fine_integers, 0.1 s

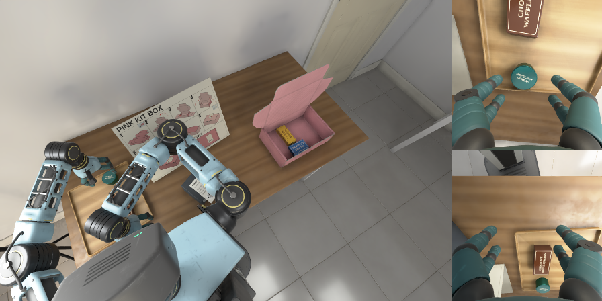R 263 36 122, 0 0 -100, 29 96 0, 91, tips 19 -54 131, 19 54 131, -19 54 131, -19 -53 131. L 560 19 83, -1 0 -100, 17 99 0, 75, tips 19 45 131, 19 -46 131, -19 -45 131, -19 45 131. Base. Camera 17 -136 898, 28 -31 -91, -73 -69 1
26310,3573,12236,-4648,-31070,36,9137,1855,-5389,13062,1857,5367,13079,-1857,5367,13101,-1857,-5341,13083,55967,1854,8311,-2711,-31224,3,7472,1851,4539,13133,1857,-4553,13111,-1857,-4531,13114,-1857,4528,13121,0,0,0

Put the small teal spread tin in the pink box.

26313,3595,12231,-4650,-31061,34,9106,1855,-5395,13057,1857,5395,13072,-1857,5439,13093,-1857,-5419,13075,56137,1830,7970,-2716,-31314,24,7528,1851,4562,13132,1857,-4591,13109,-1857,-4569,13111,-1857,4568,13118,-8,-17,-3
